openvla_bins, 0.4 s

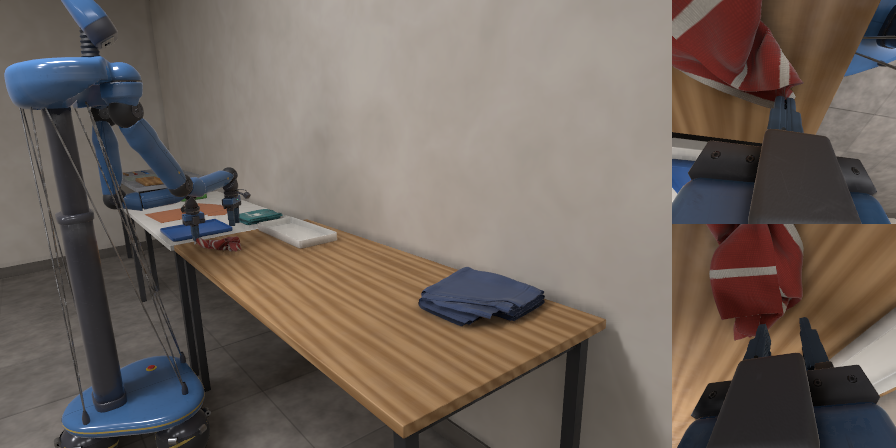R -482 -10 2244, 6 97 24, 22 -25 94, 40. L -669 68 2258, 5 97 24, -83 17 -52, 2. Base. Camera 628, -5 -97 -24

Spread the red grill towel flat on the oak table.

130 126 125 129 129 132 150 129 123 127 129 129 126 0 128 128 128
